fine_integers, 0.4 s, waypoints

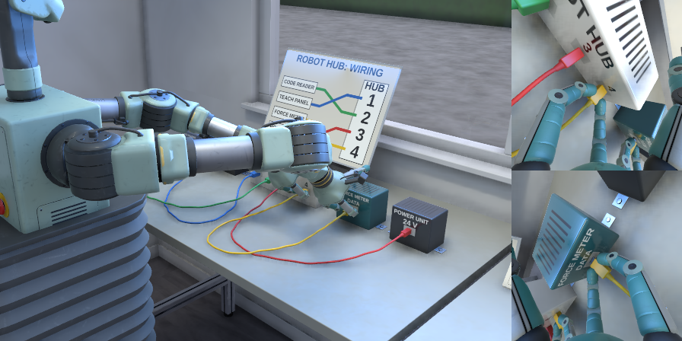R 724 -252 51, 67 -7 -74, -74 -2 -67, 80, tips 0 -117 122, 15 1 147, -13 -1 144. L 722 -90 50, 68 1 -74, 74 0 68, 72, tips 0 105 133, 14 -1 144, -13 -1 143. Base. Camera -387 -1048 692, 65 67 -37, 72 -70 0
72436,-25249,5127,-18109,18189,-7649,8020,0,-11697,12245,1468,56,14678,-1262,-75,14444,72164,-8976,5017,17912,17894,7055,7168,0,10493,13256,1366,-93,14376,-1288,-58,14319,0,0,0

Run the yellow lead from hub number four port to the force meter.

72315,-25234,5244,-18103,18208,-7645,6552,0,-11643,12279,-381,-239,13795,482,-264,13606,72282,-8877,4914,17910,17909,7077,7232,0,10486,13261,-1377,330,12808,1356,415,12720,-8,0,2
